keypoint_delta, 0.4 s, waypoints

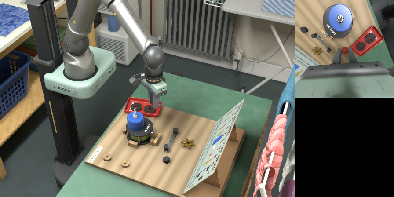R 16 1048 1194, 0 100 0, -56 0 83, 22. Camera 1190, -1 65 76, 100 1 0

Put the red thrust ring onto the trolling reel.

R443455457496500504501500496
